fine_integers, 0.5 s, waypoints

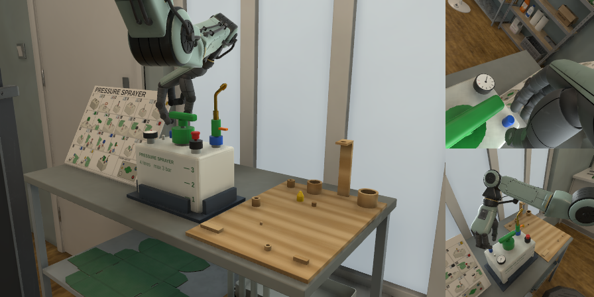R 94 588 206, 0 0 -100, -98 21 0, 25, tips 20 34 149, 30 79 150, 8 78 150, -13 48 80. Base. Camera 301 -458 385, -7 97 -24, 100 7 -1
9424,58772,20606,19693,-24454,-22,2504,1961,3427,14880,3029,7855,14996,811,7827,14978,-1340,4809,7951,0,0,0

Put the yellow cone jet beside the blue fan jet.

10620,58862,20806,19366,-24727,-10,2790,1965,3235,14880,3015,7901,14989,812,7873,14991,-1341,4814,7916,0,-2,5
